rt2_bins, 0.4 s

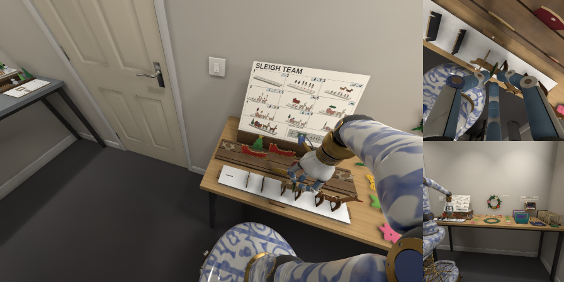R 349 -45 116, 2 7 -100, -2 -100 -7, 13, tips 0 -15 146, 12 8 146, -12 8 146. Base. Head 16 48. Camera 16 174 605, 65 19 -74, 28 -96 0

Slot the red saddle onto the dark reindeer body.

0 139 112 175 126 127 187 227 128 128 128 129 128 128 127 128 128 128 128 128 128 128
